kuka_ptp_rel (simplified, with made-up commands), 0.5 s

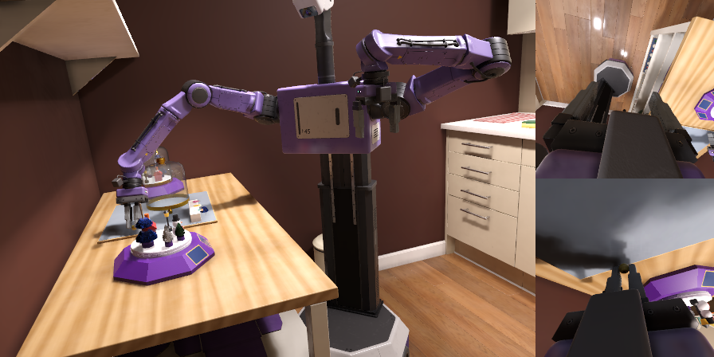R joints 117 29 -22 69 60 -50 94, 575 -523 41, 37 21 -90, -49 87 0, 16. L joints 149 68 57 128 79 119 -120, 361 249 303, 0 0 -100, 71 -71 0, 94. Torso joints 759. Base. Camera 1391 497 459, -84 -49 -24, -48 87 -10

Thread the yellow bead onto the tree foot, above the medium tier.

R: PTP_REL {A1 6.02, A2 -11.79, A3 -0.57, A4 2.28, A5 -0.26, A6 -2.46, A7 12.78}
R: GRIP(0.1)
L: PTP_REL {A1 0.03, A2 -0.15, A3 0.08, A4 -0.12, A5 0.10, A6 0.07, A7 -0.02}
SET_torso({t1 -0.8})
